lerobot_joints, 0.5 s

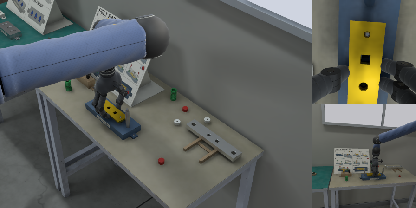R joints 90 39 -115 94 -65 -4 -12, 786 -274 53, 2 -2 -100, -91 41 -3, 44, tips 0 -33 176, 15 33 178, -15 33 178. Torso joints 814. Base. Camera -422 -1036 1221, 71 33 -63, 42 -91 0
{"j1.pos": 89.6, "j2.pos": 39.0, "j3.pos": -115.3, "j4.pos": 93.7, "j5.pos": -64.6, "j6.pos": -4.0, "j7.pos": -11.6, "grip.pos": 29, "thumb_x.pos": 0.0, "thumb_y.pos": -33.1, "thumb_z.pos": 176.5, "index_x.pos": 15.2, "index_y.pos": 33.0, "index_z.pos": 177.7, "middle_x.pos": -15.2, "middle_y.pos": 32.9, "middle_z.pos": 178.0, "t1.pos": 813.9, "forward.pos": 0.0, "left.pos": 0.0, "turn_left.pos": 0.0}

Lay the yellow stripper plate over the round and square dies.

{"j1.pos": 89.6, "j2.pos": 39.0, "j3.pos": -115.3, "j4.pos": 93.7, "j5.pos": -64.5, "j6.pos": -4.0, "j7.pos": -11.6, "grip.pos": 36, "thumb_x.pos": 0.0, "thumb_y.pos": -39.9, "thumb_z.pos": 176.5, "index_x.pos": 15.2, "index_y.pos": 37.5, "index_z.pos": 177.8, "middle_x.pos": -15.2, "middle_y.pos": 38.3, "middle_z.pos": 178.1, "t1.pos": 813.9, "forward.pos": 0.0, "left.pos": 0.0, "turn_left.pos": 0.0}
